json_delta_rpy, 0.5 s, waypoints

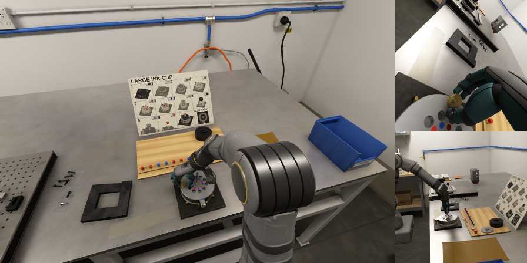R 414 79 74, 1 0 -100, 35 94 0, 25, tips 12 21 104, 20 57 105, 5 58 105. Base. Camera 21 136 661, 73 -21 -65, -27 -96 0

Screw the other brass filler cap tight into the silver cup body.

{"arm": {"position": {"x": 1.0, "y": 2.3, "z": -0.4}, "rotation": {"roll": -0.1, "pitch": 0.2, "yaw": 64.7}, "grip": 0.20, "thumb": {"thumb_x": 0.0, "thumb_y": 4.0, "thumb_z": 0.0}, "index": {"index_x": 0.0, "index_y": -5.0, "index_z": 0.0}, "middle": {"middle_x": 0.0, "middle_y": -4.0, "middle_z": 0.0}}, "base": {"forward": 0.1, "left": 0.0, "turn_left": 0.0}}
